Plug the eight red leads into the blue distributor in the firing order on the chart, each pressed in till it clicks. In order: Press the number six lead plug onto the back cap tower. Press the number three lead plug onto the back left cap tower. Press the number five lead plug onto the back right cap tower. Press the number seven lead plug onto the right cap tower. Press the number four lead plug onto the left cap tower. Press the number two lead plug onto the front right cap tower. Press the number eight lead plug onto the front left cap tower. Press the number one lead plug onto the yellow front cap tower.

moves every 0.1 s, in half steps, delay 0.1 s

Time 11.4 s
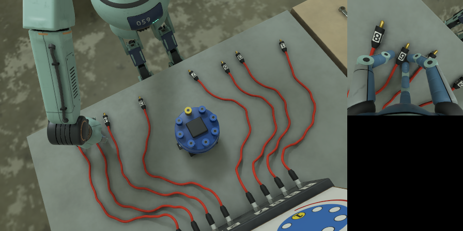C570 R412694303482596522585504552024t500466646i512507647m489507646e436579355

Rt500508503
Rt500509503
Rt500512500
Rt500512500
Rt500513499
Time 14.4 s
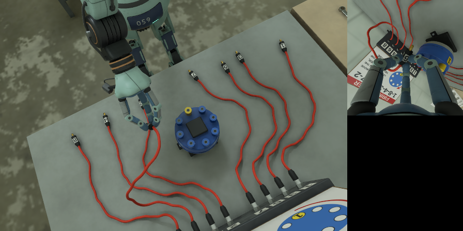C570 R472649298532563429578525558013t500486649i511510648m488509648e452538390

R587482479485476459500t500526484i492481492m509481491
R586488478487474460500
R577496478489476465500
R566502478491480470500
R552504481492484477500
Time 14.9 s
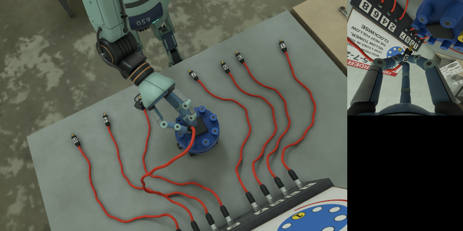C570 R496644294566536434569506572012t500487648i510510648m488509648e454547378

R538506483494488484500
R519506491497494492500
R506502496499498497500
hold
hold
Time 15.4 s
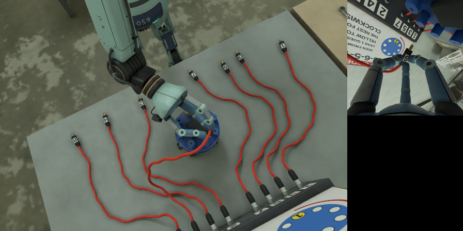C570 R506644291575525439563500578011t500487648i509509648m488509648e456554371

hold
hold
hold
Rt500498502i502503500m500505501
hold
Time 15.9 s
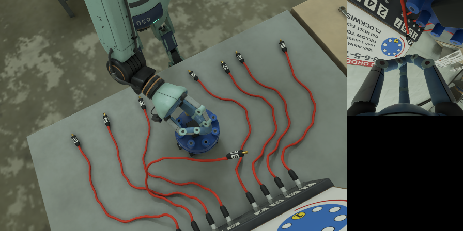C570 R506644291575525439563500578000t500496643i508503646m490501645e456554371

Rt500498502
hold
hold
hold
B504500500
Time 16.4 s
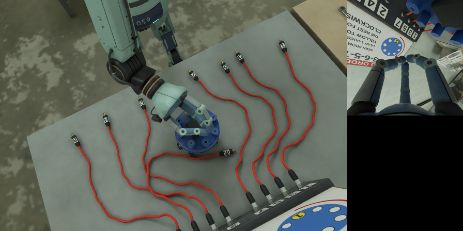C570 R506644291575525439563500578004t500494645i510506646m490506647e456554371

B516500500
B530500500
B537500500
B532500500
B517500500
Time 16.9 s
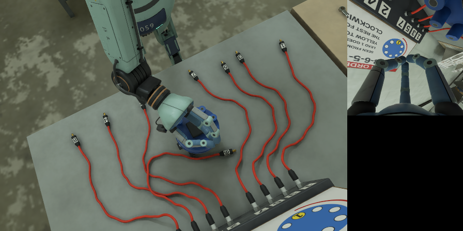C570 R511644281575525439563500578004t500494645i510506646m490506647e461554362

hold
hold
hold
hold
hold
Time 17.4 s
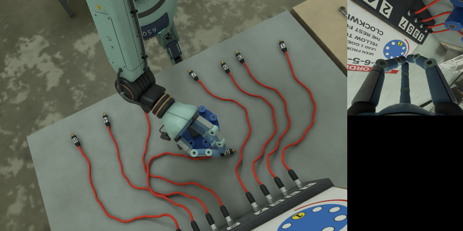C570 R512644278575525439563500578004t500494645i510506646m490506647e462554358

hold
R499500502
hold
hold
R504500500506504501500t500493501i502501500m498501500
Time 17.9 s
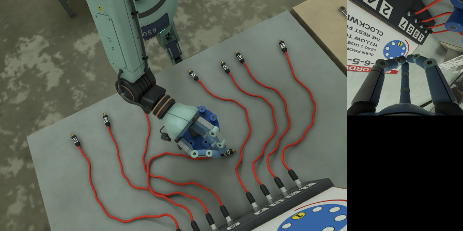C570 R512645277575525439563500578004t500494645i510506646m490506647e462554358

R508500501514508502500t500481501i512507500m489507500
R512500503522514505500
R514500504526518505500m491505500
R515500504531524504500
R514502504535528504500
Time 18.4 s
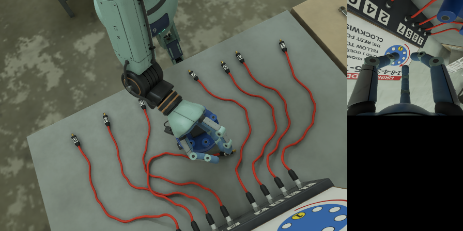C570 R514645277568536437570491571031t500476646i520512646m480512646e465550363

R514504504536530502500
R514504502534532502500
R514504502534534502500
R512504503532534501500
R510506502530534502500
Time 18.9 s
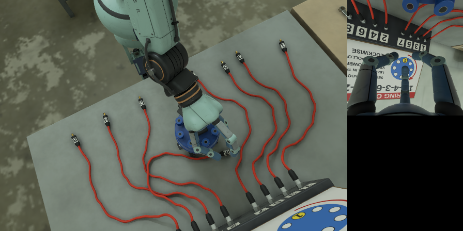C570 R517647278548559435587473541034t500475646i522513646m479512647e471543371

R511508500529536499500
R511508500529538499500
R511508500529536499500
R510508502527538498500
R510508502525538498500
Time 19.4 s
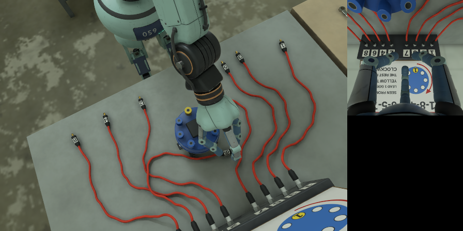C570 R520649279527576441594467501034t500475646i522513646m479512647e476543374

R509508499524540499500
R509510499524540499500
R509512499522538499500
R509510499522540499500
R508512501522540499500
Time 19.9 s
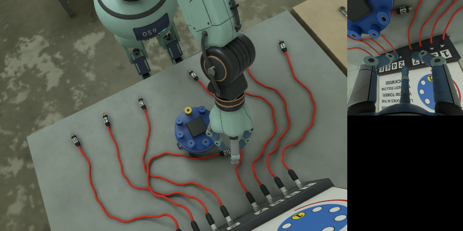C570 R521652279508588453586470458034t500475646i522513646m479512647e482548371

R508514501522540499500
R507514499522540501500
R507516499522542501500
R509518499522542501500
R509520499521540502500
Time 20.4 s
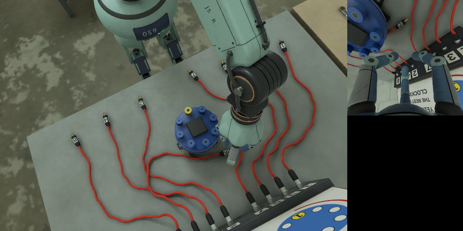C570 R523656280494596473562482423034t500475646i522513646m479512647e488557364

R506522501521540502500
R506530501519540502500
R506548501518534503500
R507568503517524505500
R506578502514512504500
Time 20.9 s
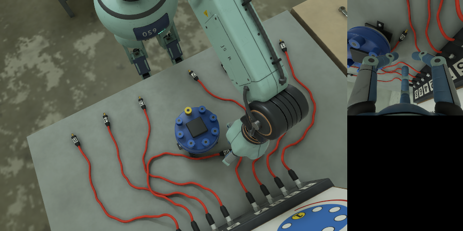C570 R525664281485599495529500404034t500475646i522513646m479512647e493574354

R501578503507504503500
R497570503505500504500
R496556500504500502500
R496542498504500502500
R496530498
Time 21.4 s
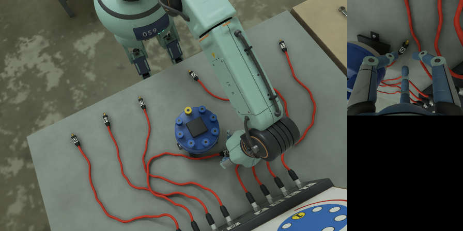C570 R525683282481598505523509403034t500475646i522513646m479512647e496591349

R500518500
hold
R500500500
hold
Rt500491500i492495500m508496500
Ri493496501
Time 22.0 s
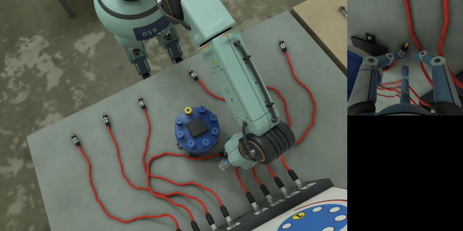C570 R525687282481598506523510403034t500475646i522513646m479512647e496595348

Ri492496501m508495500
Ri494497500m505497500
hold
hold
hold
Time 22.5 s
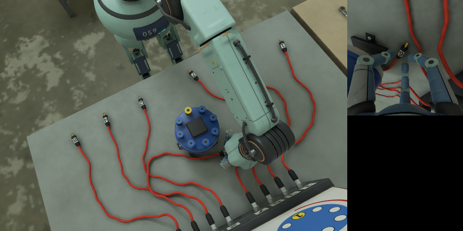C570 R525687282481598506523510403026t500466646i512507647m488507647e496595348

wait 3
R499502502
R498506504
R498508504
R501508503
R501510503
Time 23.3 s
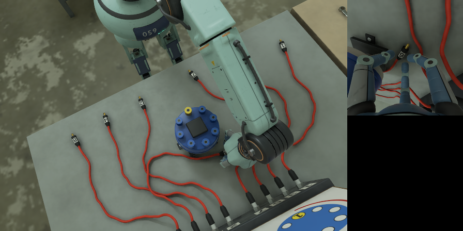C570 R525689282481598506523510403025t500466646i512507647m488507647e496594348

R499512502
R499512502
R500510500
R500510500
R500512500
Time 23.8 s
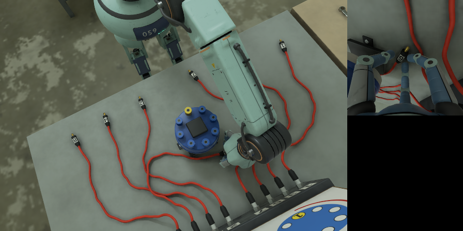C570 R525692283481598506523510403025t500466646i512507647m488507647e497596348

R500510500
R500506500
R500504500
R500506500
R500506500
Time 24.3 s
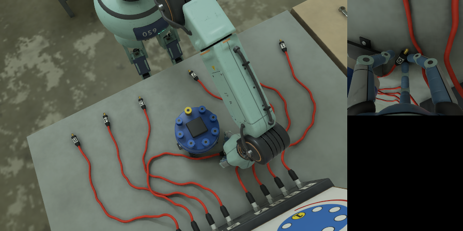C570 R525694283481598506523510403025t500466646i512507647m488507647e497597347

R500500500
Ri501500500
hold
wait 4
R500498500
hold
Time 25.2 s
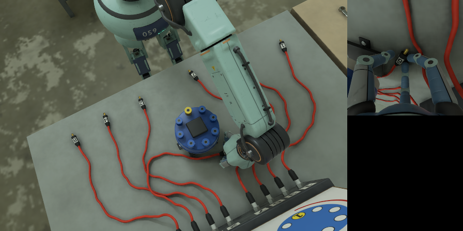C570 R525694283481598506523510403025t500466646i512507646m488507647e497598347

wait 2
Rt500509503i498499500m502499500
Rt500508503
Rt500509503
Rt500514499
Rt500516498
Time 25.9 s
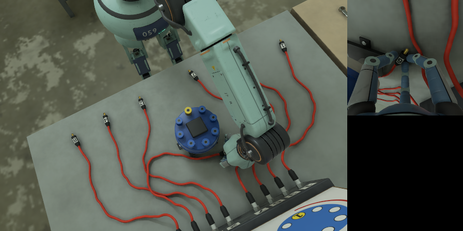C570 R525694283481598506523510403018t500474649i510506647m490506647e497597347

Rt500517496
Rt500519494i500497499m500498499
Rt500522491i500494499m500496498
Rt500524488i499489498m500492497
Rt500526486i499485497m500488497
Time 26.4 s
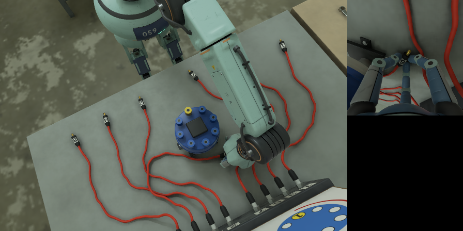C570 R525693283481598506523510403014t500484650i510511647m490510647e497597347

Rt500527484i497483496m501485497
hold
R499500497
R501486498
R502468496498500499500
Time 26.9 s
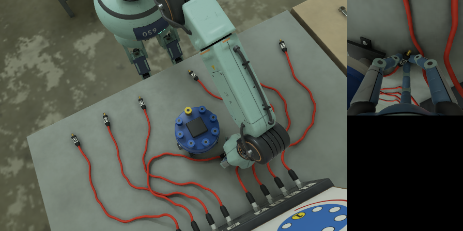C570 R525693283481598506523510403014t500485649i511511648m490511648e497597347

R504446495494500498500
R502430494493500495500
R502414494493500495500
R498406495493500497500
R494402499493498495500
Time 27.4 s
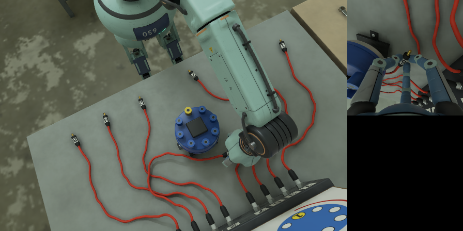C570 R525677281484599501523505403014t500486649i511511648m490511648e495585350

R488406503494492493500
R481420505496478494500
R477438508499468493500
R474454510499464493500
R471462512501462494500
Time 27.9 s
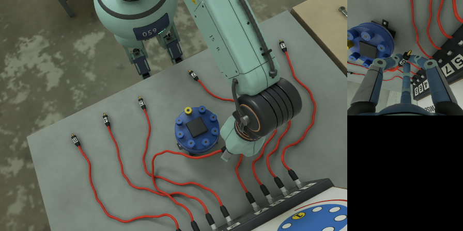C570 R521655282491599494538498407014t500486649i511511648m490511648e488565358

R471470512501462494500
R470476513500464496500
R466480514500464496500
R465484515498462495500
R461486516497462497500
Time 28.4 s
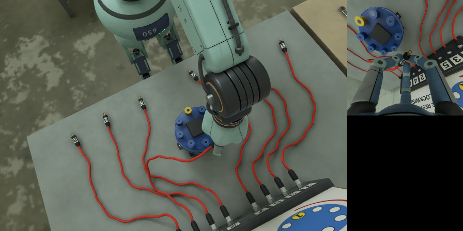C570 R513647286499600492568495427014t500486648i511512648m490511648e480554364

R461488516497462497500
R458494517496462498500
R455496518496464498500
R454498517496464500500
R451502518496462500500
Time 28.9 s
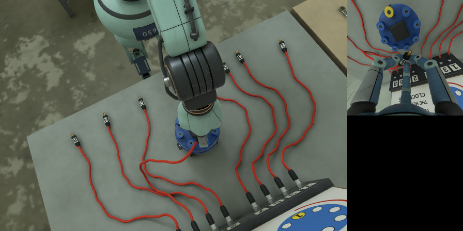C570 R502644290505599490589491456014t500486648i511512649m490511648e473545370

R445506518496462500500
R442508519493464501500
R437512519492462503500
R433516519494462504500
R428522517494464504500
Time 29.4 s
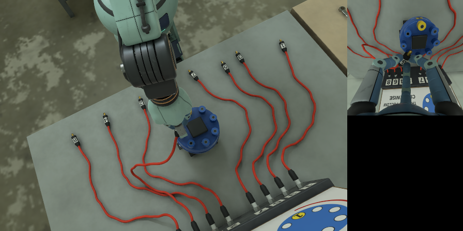C570 R487646295509599486599490491014t500486648i511512649m490511648e465539375

R422526514493464506500
R416532514492464508500
R412538512492466508500
R412544508494470508500
R413546504495474511500
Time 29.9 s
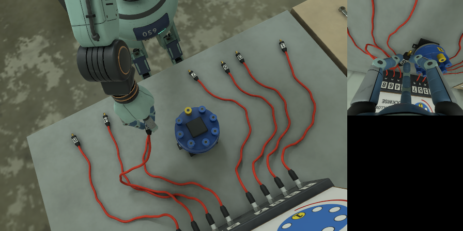C570 R464655299509598483597495525014t500486648i511512649m490511648e457538376

R415548500496478509500
R417552495498480510500
R418554489498484510500
R422556484499486508500
R424558480499488508500
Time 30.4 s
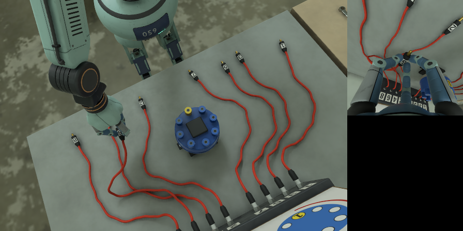C570 R441668297505598482589504545014t500486648i511512649m490511648e449544367

R427558477497492507500
R438554478498494506500
R448546480498496504500
R462536482498498504500
R473524486498498504500
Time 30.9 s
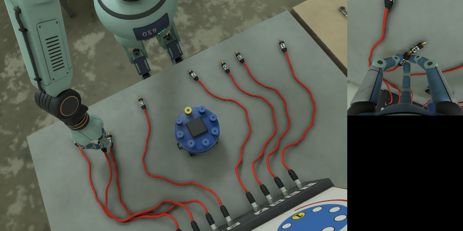C570 R422683291502598481585508552014t500486648i511512649m490511648e439556356

R486512492
hold
hold
hold
B496500500
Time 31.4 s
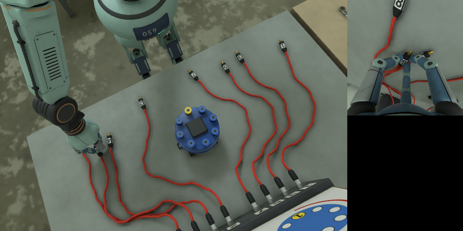C570 R419687289501598480584510553014t500486648i511512649m490511648e437559354

B484500500
B470500500
B463500500
R497496507 B468500500
B483500500
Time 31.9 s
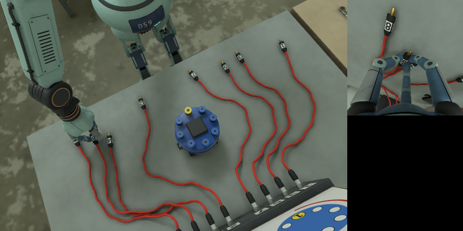C570 R413686301501598480585510552014t500486648i511512649m490511648e432559363

hold
hold
hold
hold
hold
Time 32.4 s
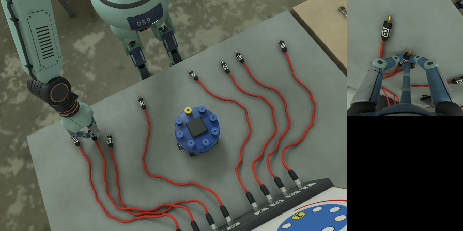C570 R412687303501598480584510553014t500486648i511512649m490511648e430559367

hold
hold
hold
hold
R500510500
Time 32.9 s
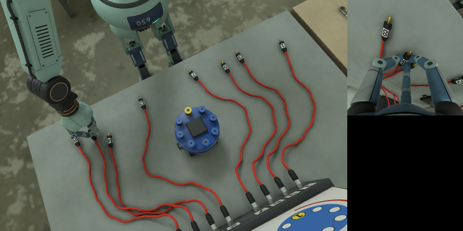C570 R412687303501598480584510553014t500486648i511512649m490511648e430559367

R500518500
R500522500
R499522502
R499518502
R502514501
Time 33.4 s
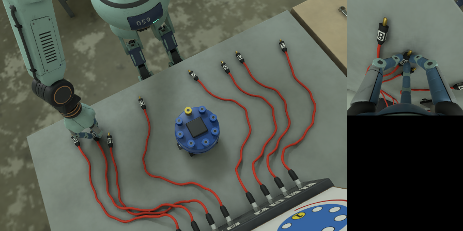C570 R412692303501598480584510553014t500486648i511512649m490511648e430562365

R502510501
R500506500
hold
hold
Rt500491498i503492497m497492497
Ri507489498m495489497
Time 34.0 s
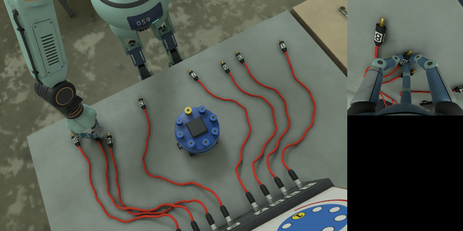C570 R412693303501598480585510553014t500486648i511512649m490511648e430563364

Rt500491498i508490498m494489497
Rt500491497i506491497m494491498
R500500500t500491496i501495497m496496500
Rt500491496i495501498m500503502
Rt500488499i491507500m504508503
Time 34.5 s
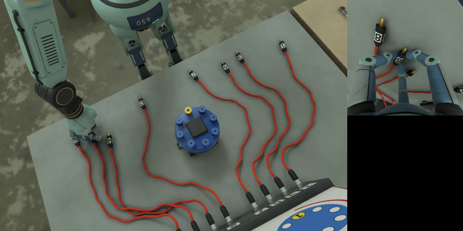C570 R412694303501598480584510553027t500470645i518499645m484499644e430563364

Rt500495503i494507502m505507502
Rt500501503i498504502
Rt500505502
hold
Rt500502500
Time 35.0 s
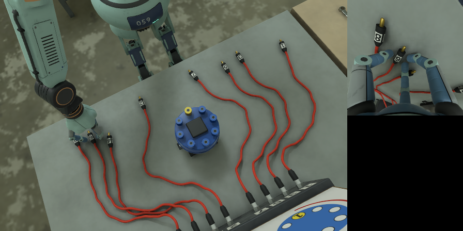C570 R412694303501598480584510553026t500464646i511507646m488507647e430563364

hold
R502498496506498502500
R503494493515498506500
R504494491524500510500
R503496488529502513500
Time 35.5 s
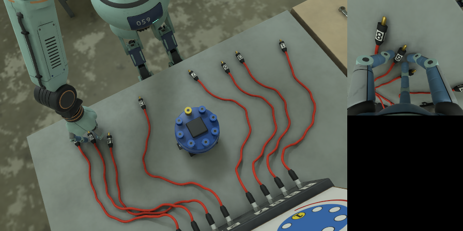C570 R412693303498599488584509554025t500465646i511507646m488507647e431564363

R500500489533500514500
R500502489533500514500
R502502490527500514500
R501504492523500512500
R502506494517500507500
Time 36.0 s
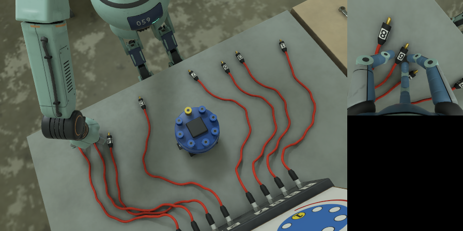C570 R412693301484598515583505555025t500465646i511507646m488507647e435575357

R502508496507500503500
hold
R500502500
R500500500500500500500
hold
Rm500500499
hold
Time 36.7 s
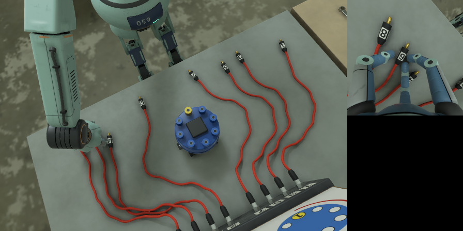C570 R412694300482596521583504555025t500465646i511507646m488506647e436581354

Rt500509500i499499500m502499499
Rt500508503m501499500
Rt500508503
Rt500510502
Rt500514499
Rt500515498
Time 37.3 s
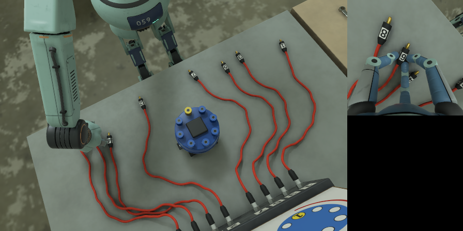C570 R412694300482596521583504555016t500477649i511506646m489506646e436581354

Rt500516497m501499500
Rt500518495i499498500m502497500
Rt500521492i499495499m502494499
Rt500525487i498491498m503490498
Rt500528483i498487496m503485495
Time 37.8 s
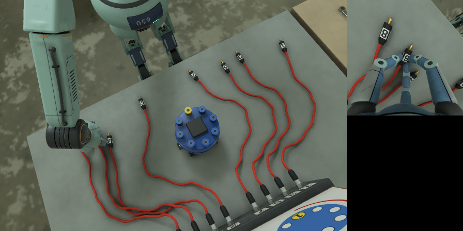C570 R412693300482596520583504555014t500485650i511511648m489511648e436580354

Ri497483495m505483493
hold
Rt500512494i499490497m501489497
R502500501t500518490i499486495m502484495
R506482502493500501500t500524487i497484494m504483494
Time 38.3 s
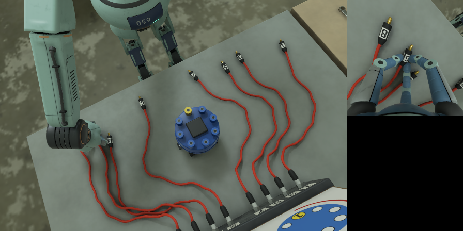C570 R412693300482596521583504555014t500486649i511511648m489512648e436580354

R510460502484500502500t500525485i495483493m506482492
R525442502473500502500t500526484i493482492m508481491
R542436503467500501500t500527482i492481491m509481491
R560432502459498500500
R572432500454496496500
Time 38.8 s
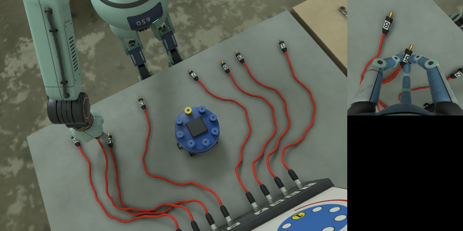C570 R419681300481598498583517553013t500487648i511511647m489511647e440564363

R580436502454494491500
R582442501455494489500
R588448498454492485500
R590452497457492479500
R590456497458492476500
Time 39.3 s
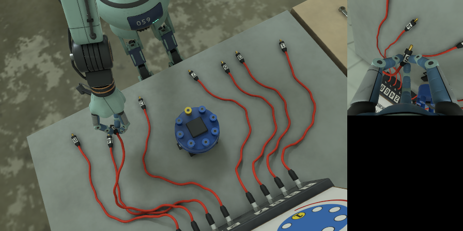C570 R443664299493589455583530547013t500487647i511511647m489512647e449544381

R594460495459492474500
R600466495462490471500
R601468493464488467500
R599472488465486465500
R600476486467486464500
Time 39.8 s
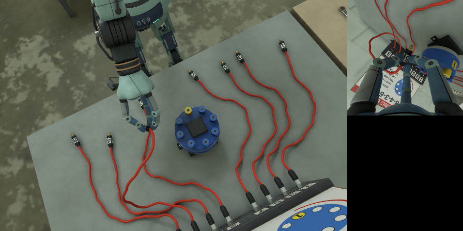C570 R470653297520566427586523544013t500487647i511511647m489512647e454539389

R600482484471486461500
R600486480473484460500
R591492476476484464500
R577500477480486470500
R561506478485490478500
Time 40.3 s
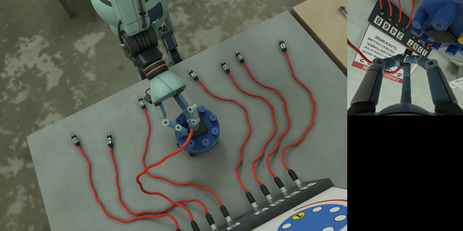C570 R498647293548535419585505552013t500487647i510511647m489512648e460546380

R542508483489492485500
R522506490
hold
hold
R500502500500498500500
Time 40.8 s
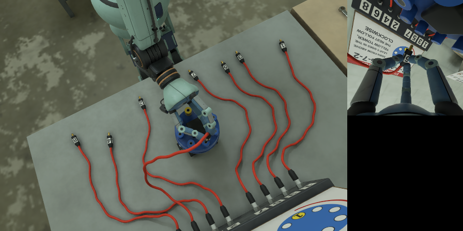C570 R506648290554526420583500556013t500487647i510511647m489512648e464553374

hold
hold
hold
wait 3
R496510498500500496500
R494522498501500492500
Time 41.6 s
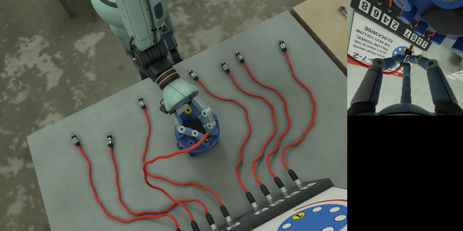C570 R506648290555526421582500557013t500487647i510511647m489512648e464553374

R496524498501500494500
R500520500
R500516500
R500514500
R500512500
